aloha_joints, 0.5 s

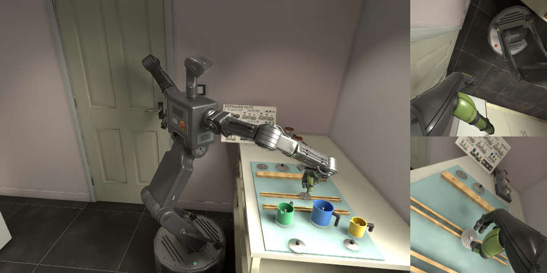R joints 24 101 -57 73 153 -62 -99, 308 -589 76, 0 1 -100, 65 76 1, 26, tips 15 27 124, 24 67 125, 6 67 125, -10 41 66, -21 39 60. L joints 16 133 -61 138 116 -70 31, 24 379 162, -88 -37 -30, -21 -25 94, 96, tips 15 12 123, 21 -106 124, 4 -106 125, -13 -107 122, -28 -104 102. Torso joints 456. Base. Camera -652 -1071 785, 53 74 -42, 82 -58 2
[0.284, 2.328, -1.056, 2.412, 2.020, -1.229, 0.545, 1.00, 0.015, 0.012, 0.123, 0.021, -0.106, 0.124, 0.004, -0.106, 0.125, -0.013, -0.107, 0.122, -0.028, -0.104, 0.102, 0.421, 1.762, -0.998, 1.278, 2.677, -1.089, -1.735, 0.27, 0.015, 0.027, 0.124, 0.024, 0.067, 0.125, 0.006, 0.067, 0.125, -0.010, 0.041, 0.066, -0.021, 0.039, 0.060, 0.456, 0.000, 0.000, 0.000]

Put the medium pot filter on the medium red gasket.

[0.284, 2.328, -1.057, 2.412, 2.020, -1.228, 0.545, 1.00, 0.015, 0.012, 0.123, 0.021, -0.106, 0.124, 0.004, -0.106, 0.125, -0.013, -0.107, 0.122, -0.028, -0.104, 0.102, 0.415, 1.708, -1.009, 1.243, 2.665, -1.068, -1.754, 0.19, 0.015, 0.031, 0.124, 0.024, 0.063, 0.125, 0.006, 0.063, 0.125, -0.010, 0.040, 0.066, -0.020, 0.039, 0.060, 0.456, 0.000, 0.000, 0.000]
